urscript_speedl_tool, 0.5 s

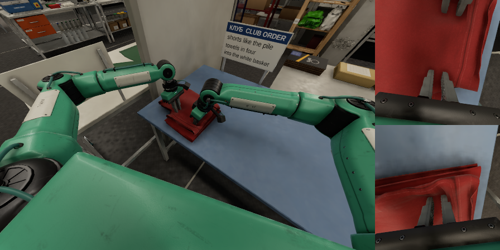R 45 483 399, -19 97 15, -62 -1 -78, 15. L -54 481 481, 19 97 -13, -61 1 -79, 16. Base. Head 18 52. Camera 536, 0 79 61, 100 0 0

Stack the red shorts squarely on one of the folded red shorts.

speedl(in_tool([-0.001, 0.002, -0.005, 0.00, 0.00, 0.00]), a=5) # right
rq_move(211) # right
speedl(in_tool([0.001, 0.003, -0.005, 0.00, 0.00, 0.00]), a=5) # left
rq_move(210) # left
set_base([0.000, 0.000, 0.000])
set_head([0.00, 0.00])
